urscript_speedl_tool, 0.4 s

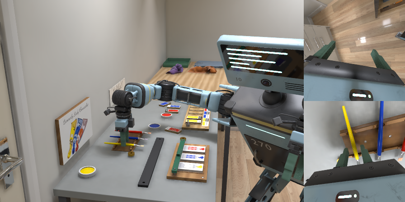R -131 608 1326, 1 100 1, 21 -1 98, 36. L 386 470 783, -31 92 -25, 61 40 69, 110. Base. Camera 644, 0 30 95, 100 1 0

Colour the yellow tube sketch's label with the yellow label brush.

speedl(in_tool([0.000, 0.001, 0.035, 0.00, 0.00, 0.00]), a=5) # right
rq_move(171) # right
speedl(in_tool([0.000, 0.000, 0.000, 0.00, 0.00, 0.00]), a=5) # left
rq_move(0) # left
set_base([0.000, 0.000, 0.000])
